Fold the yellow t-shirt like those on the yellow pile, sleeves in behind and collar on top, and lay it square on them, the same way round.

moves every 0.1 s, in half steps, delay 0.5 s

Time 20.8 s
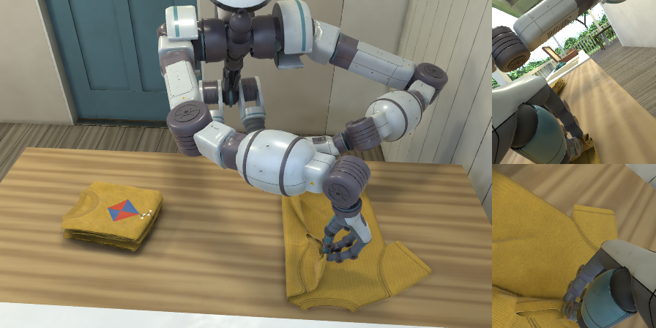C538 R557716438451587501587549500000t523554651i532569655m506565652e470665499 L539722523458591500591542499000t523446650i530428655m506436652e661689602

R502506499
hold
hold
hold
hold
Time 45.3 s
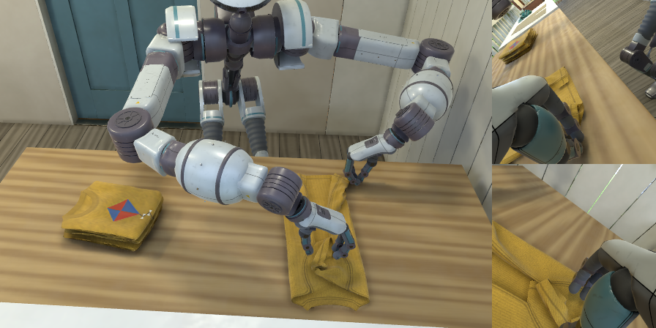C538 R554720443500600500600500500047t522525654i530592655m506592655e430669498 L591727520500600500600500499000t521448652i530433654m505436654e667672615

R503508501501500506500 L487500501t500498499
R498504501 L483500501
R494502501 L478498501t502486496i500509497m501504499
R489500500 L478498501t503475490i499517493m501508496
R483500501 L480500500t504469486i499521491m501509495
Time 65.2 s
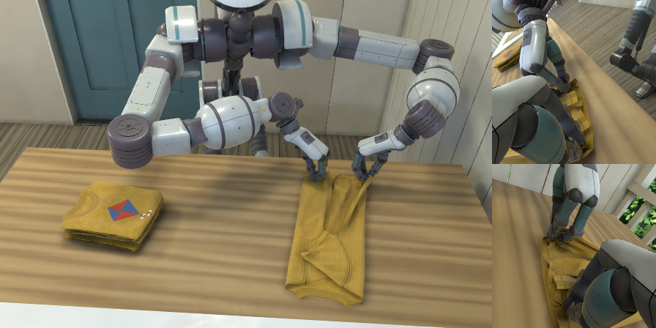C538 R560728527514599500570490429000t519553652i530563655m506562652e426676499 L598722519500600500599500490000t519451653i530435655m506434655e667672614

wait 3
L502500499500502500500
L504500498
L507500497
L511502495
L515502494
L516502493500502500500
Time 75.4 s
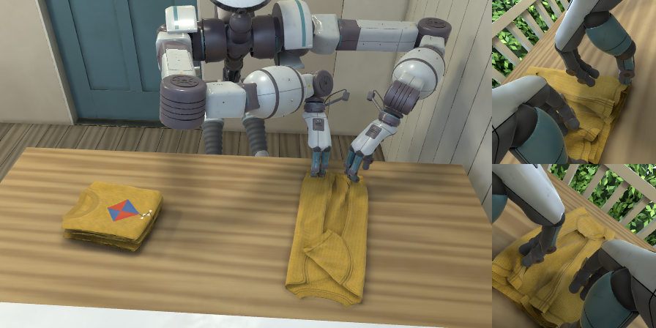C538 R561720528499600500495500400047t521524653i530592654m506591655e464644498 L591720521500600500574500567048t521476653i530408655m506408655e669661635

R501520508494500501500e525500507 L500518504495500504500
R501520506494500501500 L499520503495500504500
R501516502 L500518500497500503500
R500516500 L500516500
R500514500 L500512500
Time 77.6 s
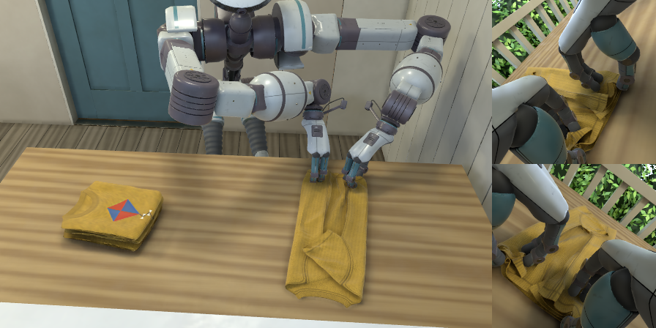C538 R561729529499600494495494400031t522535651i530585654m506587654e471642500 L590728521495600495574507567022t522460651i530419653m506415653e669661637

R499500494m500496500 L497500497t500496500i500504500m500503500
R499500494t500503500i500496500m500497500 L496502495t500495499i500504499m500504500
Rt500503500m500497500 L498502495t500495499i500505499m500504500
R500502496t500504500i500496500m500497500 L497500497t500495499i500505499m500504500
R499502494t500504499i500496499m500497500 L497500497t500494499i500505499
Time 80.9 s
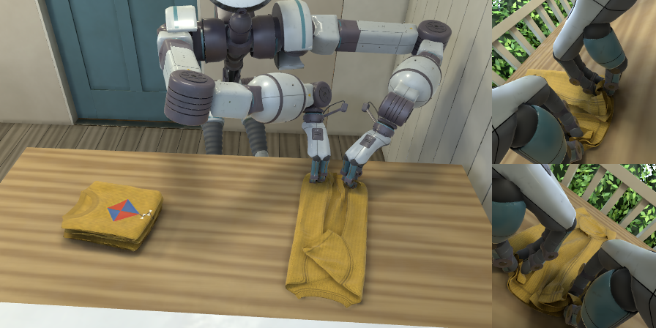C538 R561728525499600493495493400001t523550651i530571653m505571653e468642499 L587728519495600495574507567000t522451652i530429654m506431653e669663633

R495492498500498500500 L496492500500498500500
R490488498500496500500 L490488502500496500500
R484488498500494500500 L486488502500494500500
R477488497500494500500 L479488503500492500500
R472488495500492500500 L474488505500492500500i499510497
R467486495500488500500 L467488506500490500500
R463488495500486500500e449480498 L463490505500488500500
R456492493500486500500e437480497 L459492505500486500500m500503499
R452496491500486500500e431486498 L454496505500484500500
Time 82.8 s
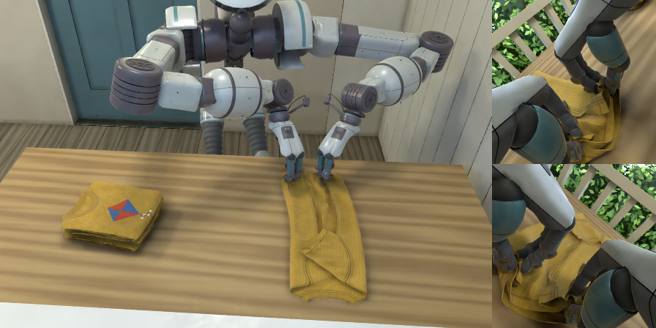C538 R538723520501600493522493403000t523551650i530571653m506569652e434633499 L565723521496600494553507585000t522451652i530430654m506432653e668670621

hold
hold
L499502498502498499500
L500502496
L501500497500500500500
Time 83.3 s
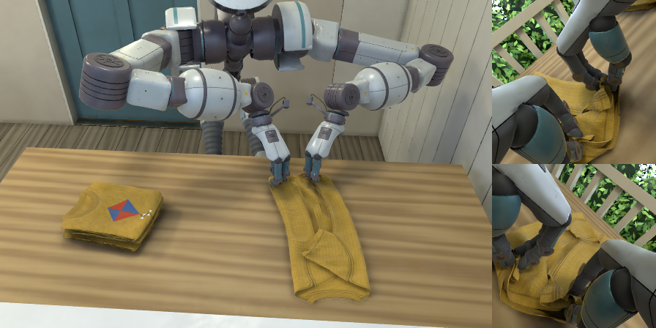C538 R527723516502600493534493406000t523551650i530571653m506569652e416632502 L556723520496600494544507589000t521451652i530430654m506432653e666676611

hold
hold
hold
R501500497 B500499500
R504500498 L501500497
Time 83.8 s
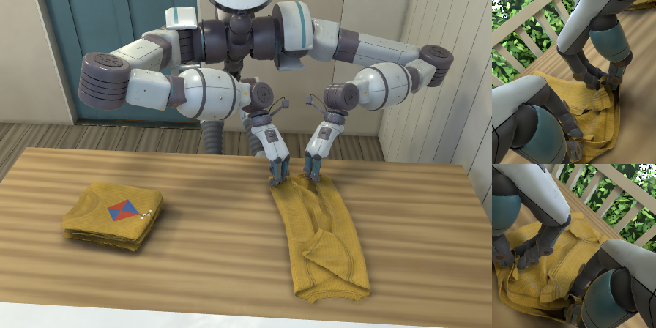C538 R527723516502600493534493406000t523551650i530571653m506569652e416632502 L556723520497600494544506590000t521451652i530430654m506432653e666677611

R504500498 L503500497 B499498501
R504500498 L505500498 B499497501
R505500498 L506500499 B498496502
R505498498 L505500498 B498495502
R507500497 L507500497500502500500 B498495502
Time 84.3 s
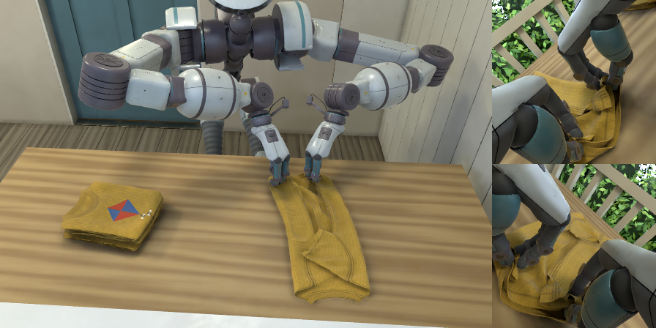C538 R528723516502600493534493406000t523551650i530571653m506569652e416632502 L556723520497600494544507589000t521451652i530430654m506432653e666676611

R509500496 L509500496 B498494502
R511500495 L510500493 B498494502
R511500495500502500500 L510500493 B497493502
R511500495 L511500495 B497492502
R512500497 L513500494500502500500 B497491503
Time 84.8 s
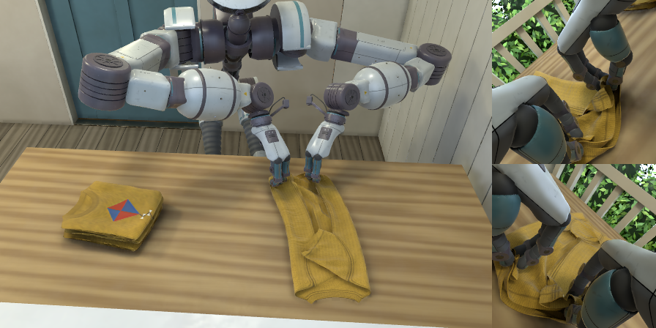C538 R528723516502600493534493406000t523551650i530571653m506569652e416632502 L556723520497600494544507590000t521451652i530430654m506432653e665676613

R511498495 L515500494 B497491504
R513500494500502500500 L516500491 B496490504
R516502493e519494498 L515500494 B496489503
R517500495e519494498 L515498494500502500500 B496489503
R516498493500502500500 L516498493 B496488504
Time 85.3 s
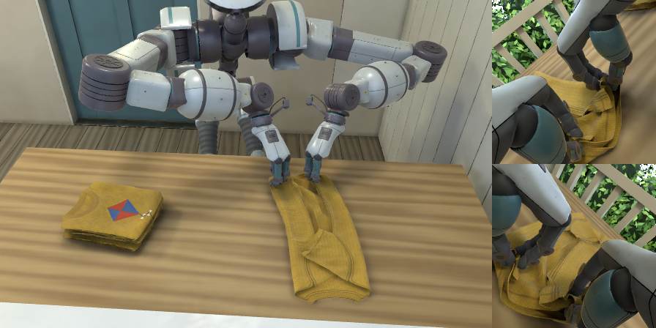C538 R528723516502600493534493406000t523551650i530571653m506569652e416632501 L556723520497600494544507590000t521451652i530430654m506432653e662675617

R518498492 L519500489500502500500 B495488505
R518502492 L520502491 B495487505
R519500494500502500500 L520500491500502500500 B495487504
R518500492 L519500489500502500500 B495486504
R519500489499502498500 L519500489500502500500 B495486505
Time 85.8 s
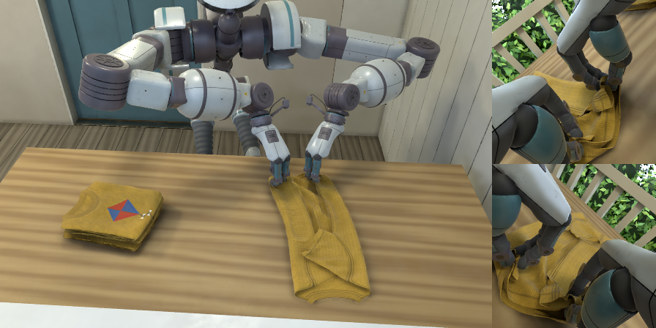C538 R528723516502600493534493406000t523551650i530571653m506569652e417632501 L556723520497600494544507589000t521451652i530430654m506432653e657674622

R520500491499502498500 L521500488500502500500 B495486505
R523500492e522494499 L522498490 B495485505
R523500492500502500500e524492500 L524500489500502500500 B494485505
R522500490500502500500e522500499 L523500488500502500500 B494484506
R524498489500502500500 L523500488 B494484506
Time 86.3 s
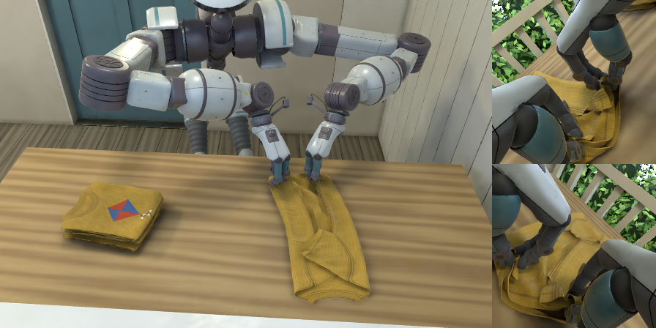C538 R528723516502600494534493406000t523551650i530571653m506569652e417633501 L556723520497600494544507589000t521451652i530430654m506432653e651672629

R524502489500502500500 L523500488500502500500 B494483506
R524500489 L525498487 B494484505
R522500490500502500500 L525500487500502500500 B494483505
R525498491500504500500 L526500489500504500500 B494483506
R526500489 L524500489 B494483506
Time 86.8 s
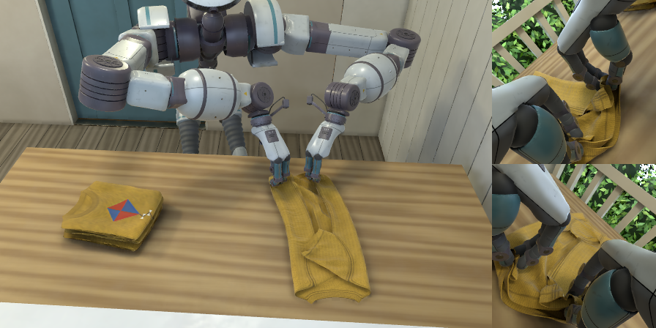C538 R528723516502600493534493406000t523551650i530571653m506569652e417632501 L556723520497600494544507589000t521451652i530430654m506432653e644671635

R524500489e525498502 L525500487 B494483506
R526500489499502498500 L525500487500502500500 B494483506
R526498489 L527500486 B494483506
R524500489500502500500 L526500489498502501500 B493483506
R525500491498502501500 L525500487498502501500 B493482506
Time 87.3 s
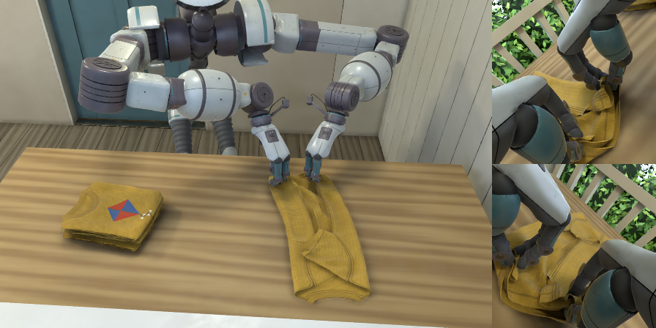C538 R528723516502600494534493406000t523551650i530571653m506569652e416634500 L556723520497600495544506589000t521451652i530430654m506432653e635670641

R525500491 L526498489500504500500 B494482506
R526498489500504500500 L526500489 B494483506
R525500487e521496504 L525500487 B494483506
R526502491 L525502487500502500500 B494483506
R525500491499502498500 L525500487 B494483505
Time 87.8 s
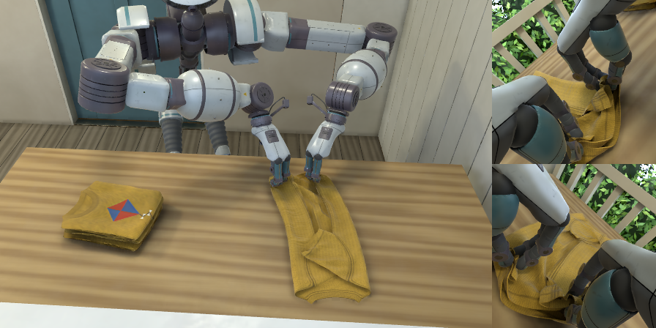C538 R528723516502600494534493406000t523551650i530571653m506569652e416634501 L556723520496600494544507590000t521451652i530430654m506432653e626670647

R522500490 L523500488499502498500 B494484505
R524500489500502500500 L523500488499502498500 B494484505
R524500489500502500500 L524500489500502500500 B494484506
R523500492 L524500489500502500500 B494484506
R520498491499502498500 L523498488500502500500 B494484506
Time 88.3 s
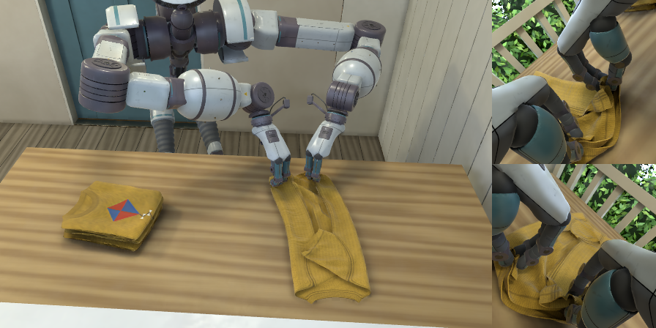C538 R528723516502600493534493406000t523551650i530571653m506569652e416634502 L556723520496600494544507589000t521451652i530430654m506432653e616669651

R520500491 L523498488500502500500 B494485505
R522500490500502500500 L521500488500502500500 B495485505
R523500492500502500500e520494506 L522500490 B495486505
R522500490e520498506 L520502491500502500500 B495486505
R518500492498502501500e518500505 L520500491e501496493 B495487504
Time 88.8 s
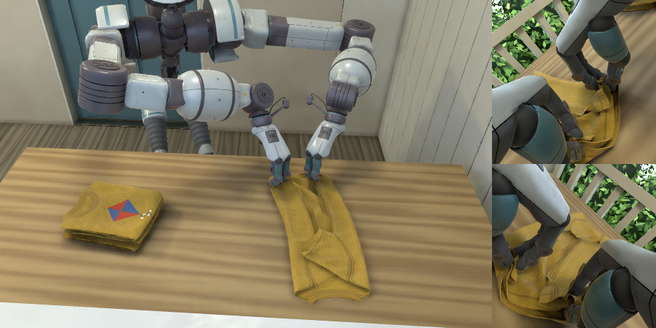C538 R528723517502600494534493406000t523551650i530571653m506569652e414636503 L556723520497600494544507589000t521451652i530430654m506432653e607670654

R516498493 L517498490500502500500 B495487504
R516498493500502500500 L517498490 B496488504
R516502493 L518502492500502500500 B496488504
R518502492500502500500 L518500492 B496489504
R517500495 L516500491500502500500 B496489504
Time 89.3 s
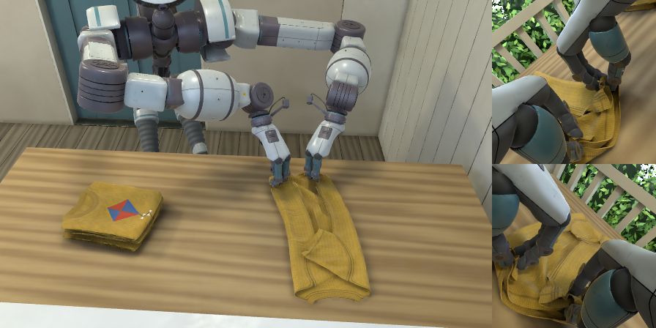C538 R528723517502600494534493406000t523551650i530571653m506569652e414636504 L556723520497600494544507590000t521451652i530430654m506432653e599671656

R515498495499502498500 L515500494 B496490504
R513498494 L513500494 B496491503
R513500494 L513500494 B497491503
R513500494500502500500 L513500494500502500500 B497492503
R511502495 L512500493 B497492503
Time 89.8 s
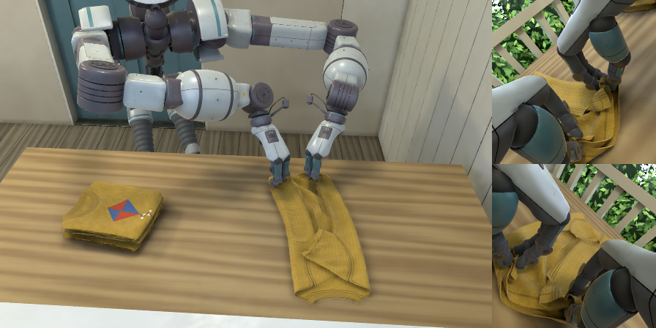C538 R528723516502600493534493406000t523551650i530571653m506569652e413637506 L556723520497600494544506589000t521451652i530430654m506432653e593671657

R509500496 L511500495 B497493502
R508500499 L509500496 B498494502
R507500497e506492504 L507500497 B498495502
R507502497e511494506 L507502497 B499495501
R507500497e505500502 L505500498500502500500 B499496501
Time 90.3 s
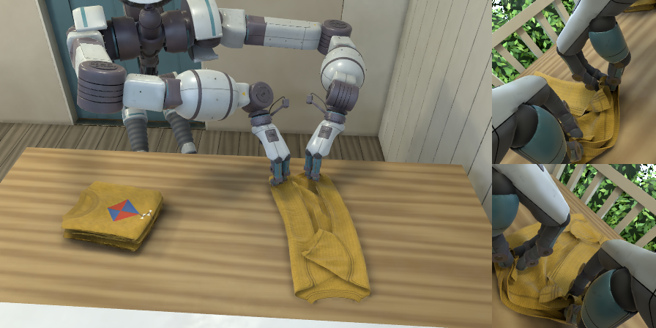C538 R528723517502600493534493406000t523551650i530571653m506569652e412638507 L556723520497600494544507590000t521451652i530430654m506432653e588672658

L503500497 B499497501
R502500499 L503502497 B499498501
R504496498500502500500 B499498501
hold
hold
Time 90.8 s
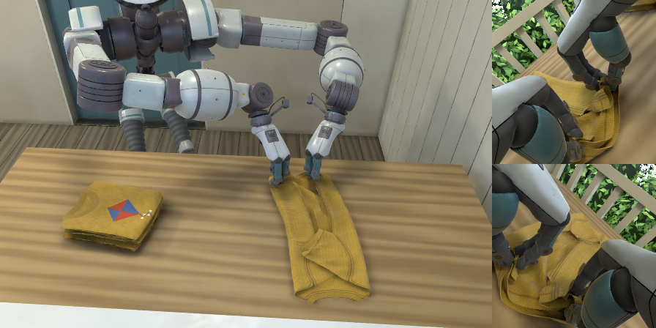C538 R528723517502600493534493406000t523551650i530571653m506569652e412638507 L556723520497600494544506590000t521451652i530430654m506432653e584672658

hold
L502500499
hold
hold
hold
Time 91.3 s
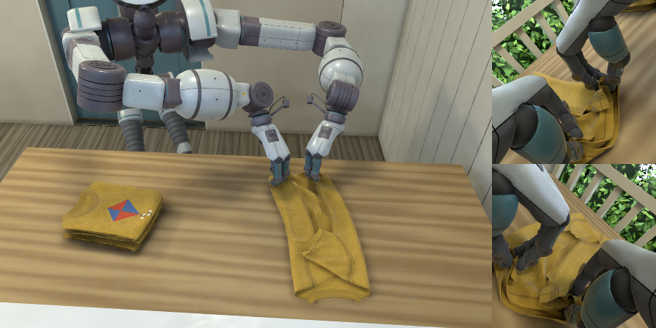C538 R528723517502600493534493406000t523551650i530571653m506569652e412638508 L556723520497600495544506589000t521451652i530430654m506432653e583673658

R497500499 L496500500
R495500498500498500500 L493500499500498500500
R489500496500496500500 L487500499500494500500
R483500492500494500500 L480498500500492500500
R475500489500492500500 L471498500500492500500
R470498487500490500500 L466500497500490500500
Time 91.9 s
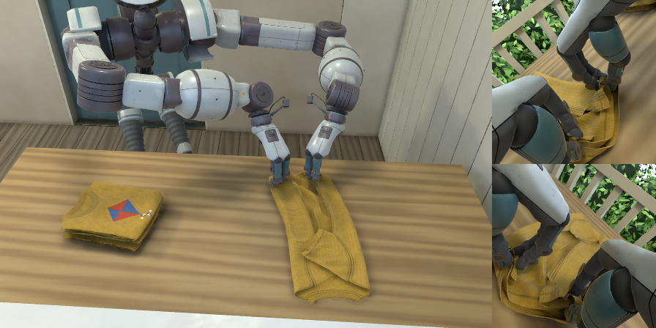C538 R528723517502600493534493406000t523551650i530571653m506569652e412638508 L556723520497600495544506589000t521451652i530430654m506432653e583673658

R465498485500486500500e449492483 L459500496500486500500
R459500481500484500500e443488484 L452498495499484498500
R455500478502484499500 L447498493497482499500
R452498475502484499500 L446496491498482501500
R452502475500482500500 L446502491500482500500
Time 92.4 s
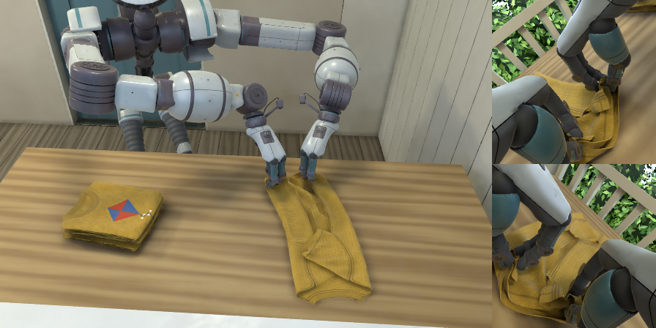C538 R524723515502600493538493408000t523551650i530571653m506569652e407638506 L551723520497600494539506592000t521451652i530430654m506432653e583673659

R455498472500482500500e431494487 L447498489500482500500
R455498472500482500500e432490491 L447498489500482500500
R456498474500482500500 L449498488500482500500
R457496471500482500500 L450496487499482498500
R455500472503484501500i499493498 L448502486500482500500
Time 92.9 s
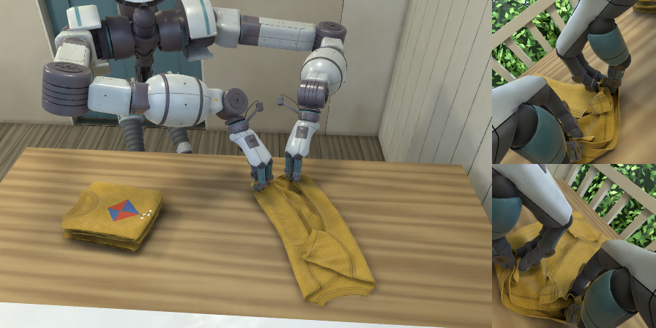C538 R513723510504600494551493414000t523551650i530571653m506569652e392637501 L538722519498600493525507597000t521451652i530430654m506432653e583673657

R458500468502484499500e433498497 L450500485500482500500
R458500470500482500500e438494499 L452500484500484500500e493516450
R461498471500482500500e442496502 L452498484499484498500e492516447
R461496471500484500500e442498502 L452498484501484497500e490516443
R460498469500484500500e444498503 L451500482502484499500e489516439
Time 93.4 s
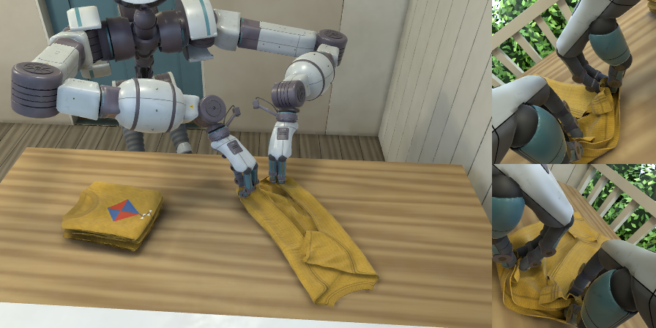C538 R501722503504600494564493424000t523551650i530571653m506569652e375636499 L525722515499600493509507599000t521451652i530430654m506431653e583677648

R462500469500484500500e445498505 L453500482500484500500e484520439
R464498468502484499500e450498505 L454498481500484500500e481522438
R465496470502484499500e453496508 L454498481500484500500e481518438
R465494470500484500500e458494508 L454496481500484500500
R465492470500484500500e460492509 L454494481499484498500
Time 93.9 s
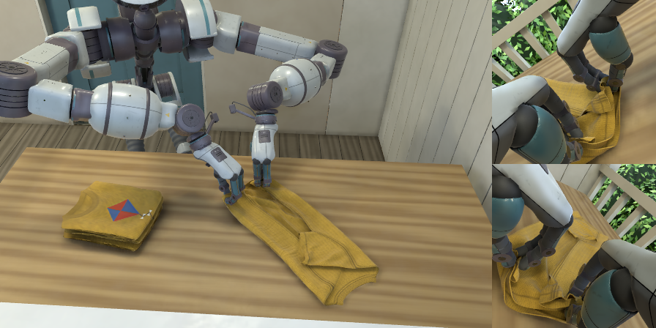C538 R491722495505600495575493434000t523551650i529571653m506569652e359635499 L512722511501600493494507600000t520451652i530430654m506431653e581682636

R467488469500484500500e463488510 L456490480499484498500
R466490471500484500500e463490510 L456490480502484499500
R467488471500486500500e467488510 L456488480502484499500
R467488471500486500500 L455488478500486500500
R470490472500486500500 L458492479499486498500
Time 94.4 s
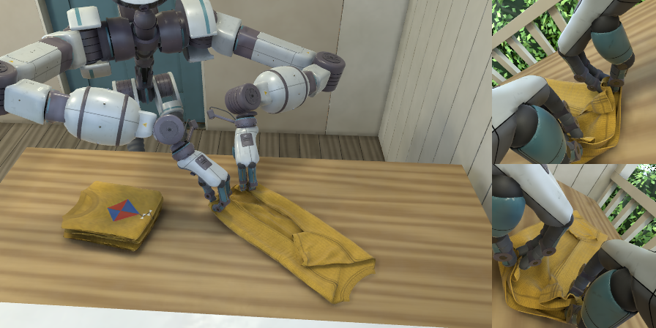C538 R482721487506600496584493446000t523551650i529571653m506569652e346635500 L500721506501600493479507598000t520451652i530430654m506431653e576687620

R470490472502486499500 L460488478499486498500
R471490474502486499500 L461490480502486499500
R473490475500488500500 L464490483502488499500
R478490479500490500500e485502505 L469492485500490500500
R482492484500490500500 L475492487499492498500
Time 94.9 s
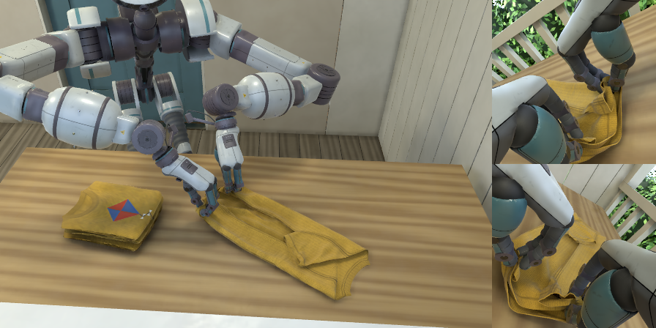C538 R473719479506600497591493458000t523551650i529571653m506569652e337632503 L489718501502600493466507594000t520451652i530430654m506431653e569690603

R485494487500492500500 L480494489499492498500
R488496488 L485496491500494500500
R492498492501498502500 L489498494500496500500
R497498497 L494498496
R500500500500498500500 L497498499e498492496
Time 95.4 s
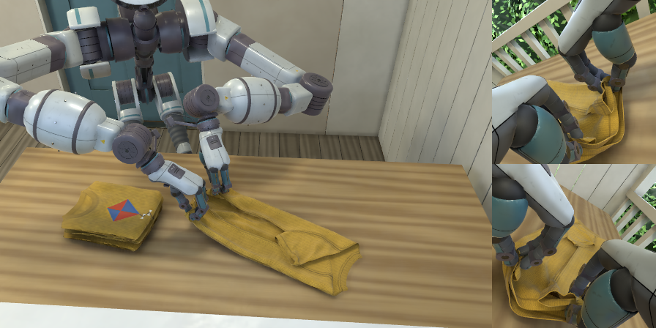C538 R467716473507600498595493468000t523551650i529571653m506569652e330633504 L480716497503600494456507589000t520450651i530430654m506431653e561692589

R500500500
hold
hold
hold
hold
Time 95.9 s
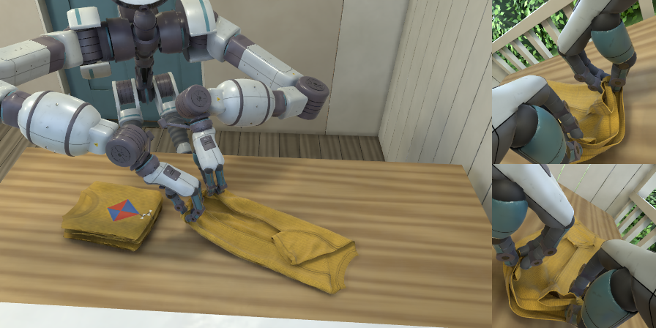C538 R464715471506600498596493471000t523551650i529571653m506569652e328634505 L477715495504600494452507588000t520450651i530430654m506431653e557692583

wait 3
R497498499 L497498499500498500500
R496496495500498500500 L494496496
R492492492500496500500 L489492494500496500500
R489490490500494500500 L485488491500496500500
R485484487500494500500 L480484489500494500500
R481480482500492500500 L475482487500492500500e480472465
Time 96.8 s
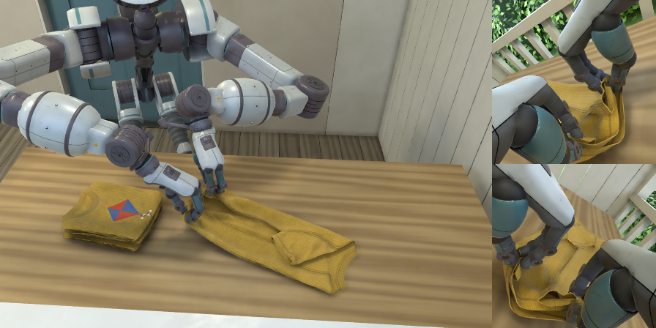C538 R464715471507600498596493472000t523551650i529571653m506569652e327634505 L477715495504600494452507588000t520450651i530430654m506431653e557691583

R476476480500490500500 L469478483500490500500e479450457
R475474478500490500500 L466472482500488500500e478440455
R473476479500490500500 L463474481500488500500e473440453
R472476477500488500500 L463474481500488500500e472440456
R470478476500488500500 L463476481500488500500e471442458
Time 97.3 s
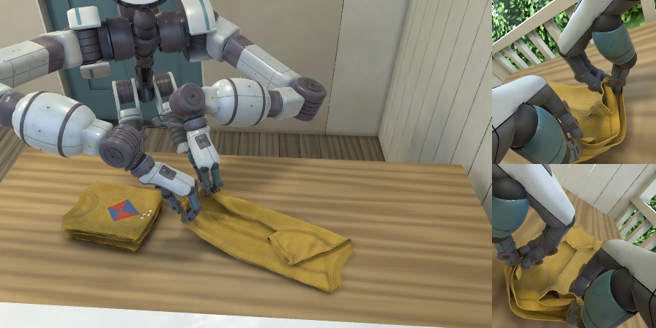C538 R462712469507600498597493476000t523551650i529571653m506569652e325636505 L473712493503600494449507586000t520450651i530430654m506431653e554691579

R472476477500488500500 L461476480500490500500e470438461
R469480479501490502500 L461480480500490500500e465438461
R469482479500490500500 L459480481500490500500e462440462
R467488480500490500500 L457486482500490500500e460444465
R464490483500490500500 L456488484500490500500e459444468
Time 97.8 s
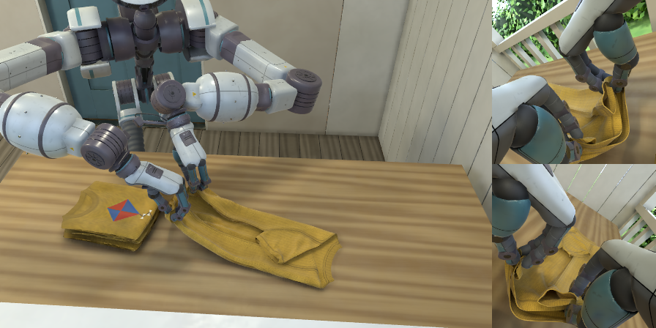C538 R455706463507600499599493486000t523551650i529571653m506569652e321639506 L464706488504600494440507580000t520450651i530430654m506431653e547677568

R460494494 L456494493e461446471
R458498503 L456496504e469448479
R457500510 L457498510e471446484
R457500510 L457498510e469446485
R457502510 L454502509e464450483
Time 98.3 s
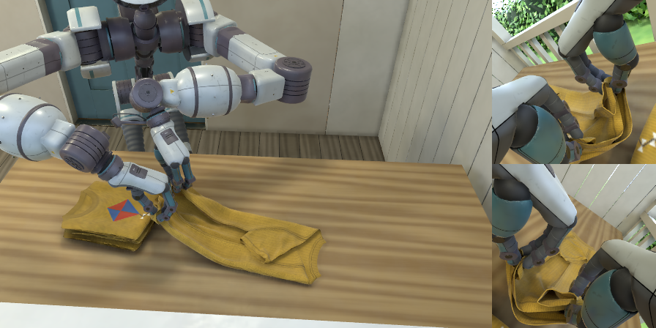C538 R447701457507600500600493495000t523551650i529571653m506569652e317641508 L453701484505600495433507574000t519450651i530430654m506431653e538661558

R454506509 L454506509e465450485
R456504509 L455502507e461444487
R457502510 L456500509e459446487
R457504510e479502512 L455502511e459454487
R457504510e466506522 L457502510e461470487
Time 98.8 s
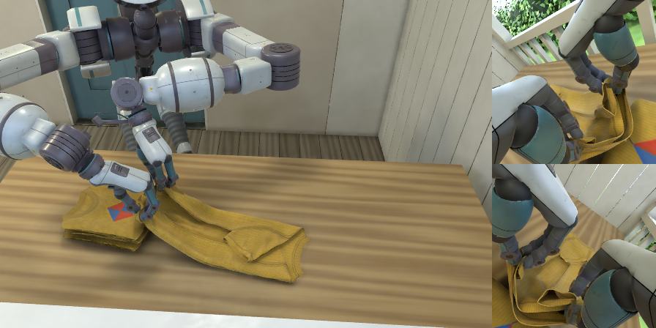C538 R436701459507600500600493497000t523551650i529571653m506569652e308643511 L442701485505600495432507573000t519450651i530430654m506431653e529647552

R458504510 L462502508e468490486
R464502507 L466502506e473496488
R472502506 L471502504e474492490
R478502505501500502500 L476502504e475482493
R484500503 L484500503e479474498
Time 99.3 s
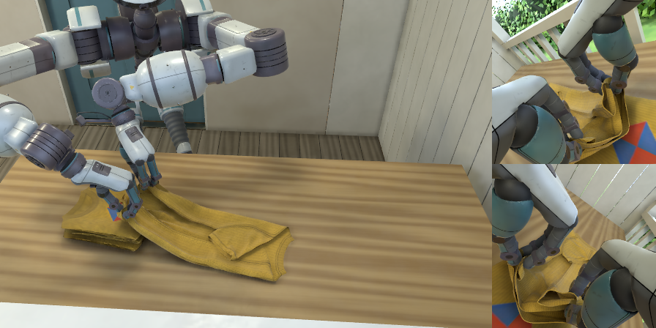C538 R425702461507600500600493497000t523551650i529571653m506569652e299644517 L430702487505600495432507573000t519450651i530430654m506431653e519634548

R490502502 L491500504e486472502
R496500502 L496500502
hold
hold
hold
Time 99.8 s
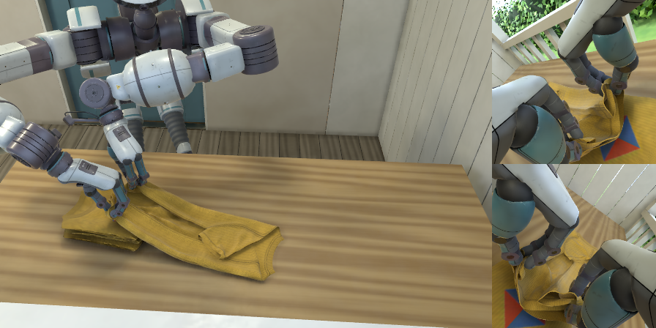C538 R416703463507600500600493497000t523551650i529571653m506569652e292645522 L423702489505600495432507573000t519450651i530430654m506431653e511631545

hold
R497500499 L498500501
R494500501 L494500501
R488502503 L488502503
R482502504 L483502505
R476504504 L478504505
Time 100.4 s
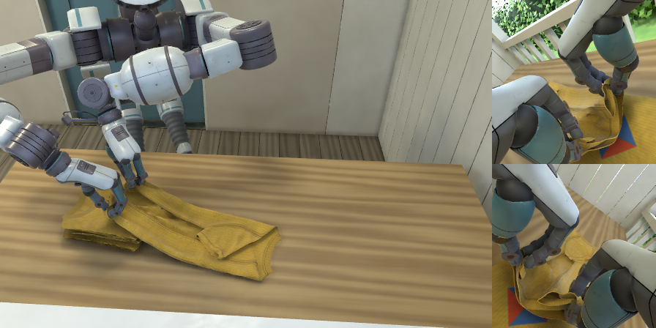C538 R416703463507600500600493497000t523551650i529571653m506569652e291646522 L422702489505600495432507573000t519450651i530430654m506431653e509627545

R472504506 L474504505
R470506507 L470508507
R470506507 L468508507
R468508507 L470508507e472498491
R468510507 L470508507
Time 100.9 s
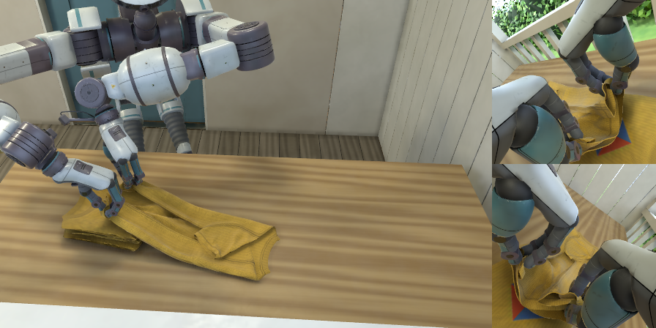C538 R413703463507600500600493497000t523551650i529571653m506569652e290646523 L419703490505600495432507573000t519450651i530430654m506431653e507628545

R467510506 L470510507
R470512507 L471512508
R471512504 L470512507
R472514506 L472512506
R472514506 L473516508
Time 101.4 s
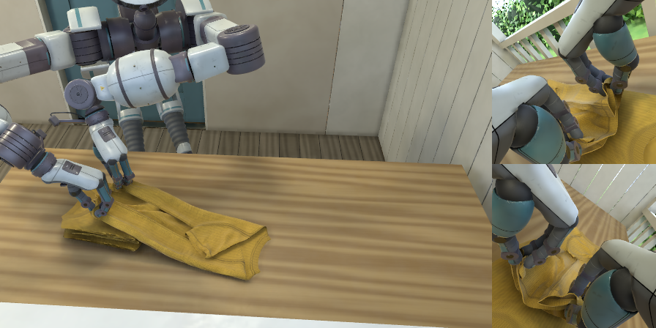C538 R405705465507600500600493497000t523551650i529571653m506569652e284648528 L412705492505600495432507573000t519450651i530430654m506431653e501629542

R471516504e490508511 L473516508e479530487
R473516503e484502518 L475518507e480548485
R474518505 L476518506e484544488
R477514503 L480516504
R485514505 L485512505
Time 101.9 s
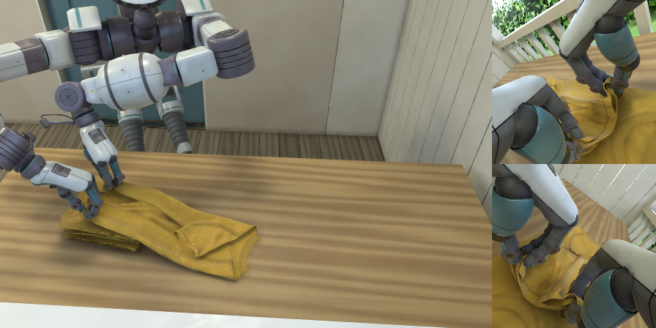C538 R397708467507600500600493497000t523551650i529571653m506569652e279651533 L404708494505600495432507573000t519450651i530430654m506431653e494631539

R490508502 L489510505
R494506501 L495506502
hold
hold
hold
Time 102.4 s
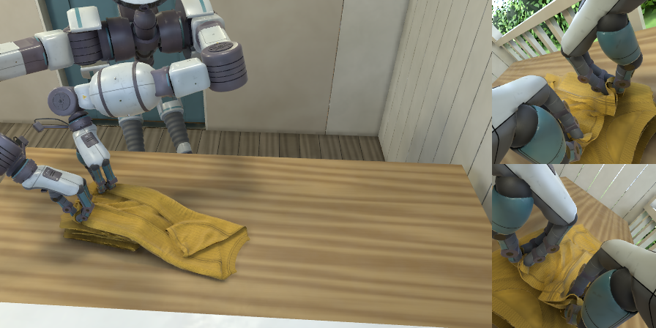C538 R391712468507600500600493497000t523551650i529571653m506569652e275652537 L398712495505600495432507573000t519450651i530430654m506431653e489639536

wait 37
R498500501 L497502499
L496502500
R496498502 L493500503500498500500
R495498502500498500500 L491498504
R495496504 L489496505500498500500
R495498504500498500500 L489496505500496500500
R497498503 L489498505
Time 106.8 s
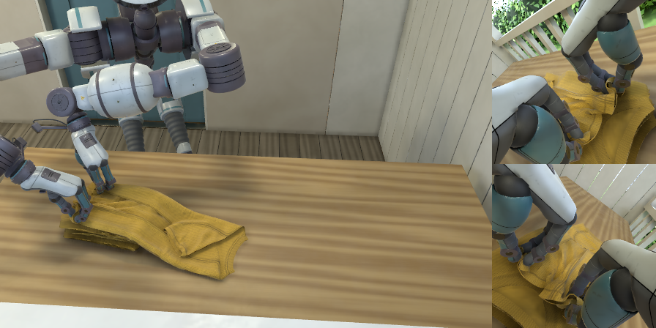C538 R390713468507600500600493497000t523551650i529571654m506569652e274652538 L397712496505600495432507573000t519450651i530430654m506432653e488640536

R496500502500498500500 L488500503500498500500
R496500502 L490500502500498500500
R496502502500498500500 L490502502
R496504502 L490504502500498500500
R496506502500498500500 L490506502500498500500
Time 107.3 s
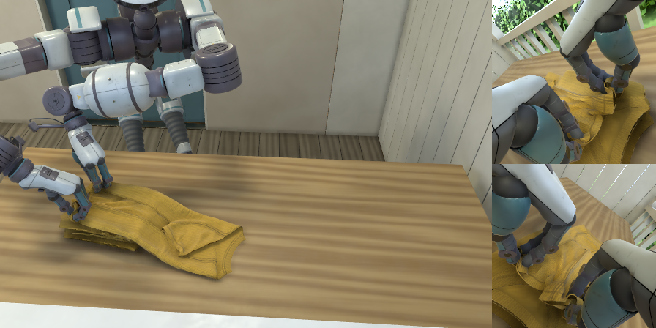C538 R389712469507600500600493498000t523551650i529571653m506569652e273653539 L395712497505600495430507571000t519450651i530430654m506432653e485640535

R496506502 L492508501500498500500
R496506500 L492510501500498500500
R497506499
R497506499 L494510501
hold
